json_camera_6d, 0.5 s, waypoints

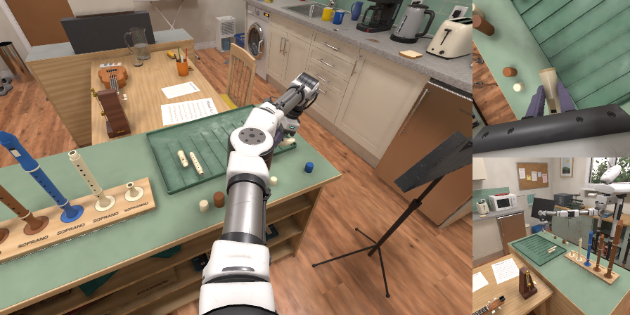R 134 -57 843, -34 71 62, -13 -68 72, 25. Base. Camera 645, 0 -73 -69
{"arm": {"position": [0.134, -0.057, 0.843], "rotation": [-0.931, -0.162, -0.328, -0.134, -0.684, 0.717], "gripper": 0.025}, "base": [0.000, 0.000, 0.000]}

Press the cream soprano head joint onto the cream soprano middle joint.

{"arm": {"position": [0.134, -0.057, 0.843], "rotation": [-0.931, -0.161, -0.328, -0.134, -0.684, 0.717], "gripper": 0.000}, "base": [-0.052, 0.081, -0.102]}
